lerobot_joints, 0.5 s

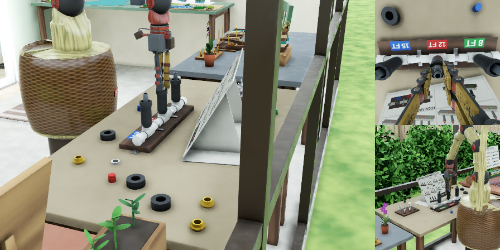R joints 37 11 35 98 0 36 -21, 438 -304 166, 0 0 -100, 27 96 0, 24. Torso joints 274. Base. Camera 651 -1793 633, -8 92 -38, 100 8 -1
{"j1.pos": 36.7, "j2.pos": 10.5, "j3.pos": 35.1, "j4.pos": 98.2, "j5.pos": -0.2, "j6.pos": 36.1, "j7.pos": -21.0, "grip.pos": 18, "t1.pos": 274.4, "forward.pos": 0.0, "left.pos": 0.0, "turn_left.pos": 0.0}

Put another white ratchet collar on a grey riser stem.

{"j1.pos": 36.7, "j2.pos": 10.6, "j3.pos": 35.1, "j4.pos": 98.1, "j5.pos": -0.2, "j6.pos": 36.2, "j7.pos": -20.9, "grip.pos": 29, "t1.pos": 274.4, "forward.pos": 0.0, "left.pos": 0.1, "turn_left.pos": 0.0}
